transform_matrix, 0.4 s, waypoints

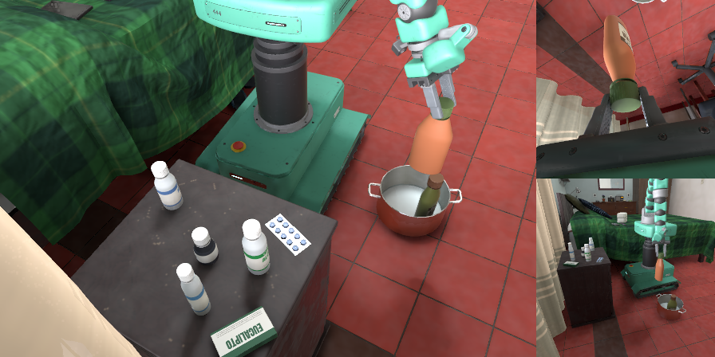R 193 477 563, 16 46 -87, -94 33 0, 39. Camera 931 497 1140, -55 -35 -76, -45 89 -8
matrix: -0.291 -0.943 0.161 0.193 -0.824 0.332 0.459 0.477 -0.487 0.001 -0.874 0.563; gripper: 0.039

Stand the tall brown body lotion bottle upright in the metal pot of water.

matrix: -0.070 -0.997 0.037 0.065 -0.868 0.079 0.490 0.485 -0.492 0.002 -0.871 0.479; gripper: 0.035
